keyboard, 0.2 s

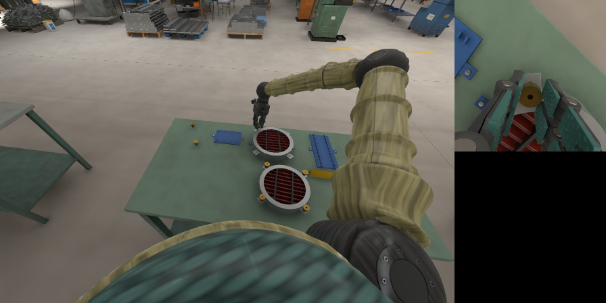R 196 691 825, -1 100 0, 96 1 27, 24. Base. Camera 777, 0 76 65, 100 0 0

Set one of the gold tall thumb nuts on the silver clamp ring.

> f5 x24
